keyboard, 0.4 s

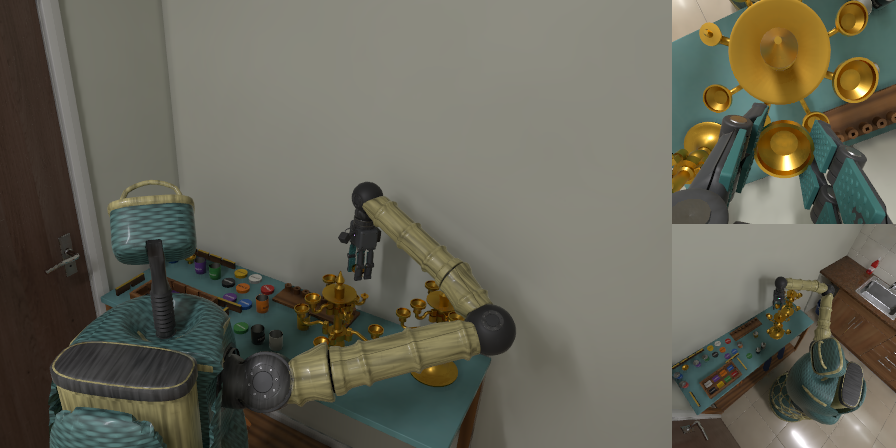R 103 865 1384, -4 100 -2, -36 0 93, 40. Camera 1174, 2 46 89, 100 -4 0

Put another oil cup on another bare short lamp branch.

> d12 f16 s11 x10
